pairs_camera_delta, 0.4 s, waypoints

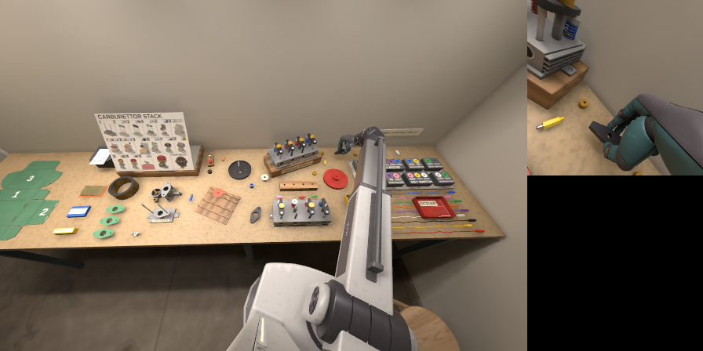R 459 -149 1034, -1 58 81, -29 -78 56, 19, tips 14 28 122, 24 62 123, 6 63 123, -8 28 68, -16 30 59. Base. Camera 1679, 0 -58 -82

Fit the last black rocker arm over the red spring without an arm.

position x=-39 y=-7 z=-76 rotation rx=+0.0 ry=+18.0 rz=+25.8 grip=-15 thumb thumb_x=+2 thumb_y=+18 thumb_z=-6 index index_x=-1 index_y=-8 index_z=-2 middle middle_x=-1 middle_y=-8 middle_z=-3 ring ring_x=+0 ring_y=+0 ring_z=-4 little little_x=+0 little_y=+1 little_z=-1 | base forward=+0 left=+0 turn_left=+0.0
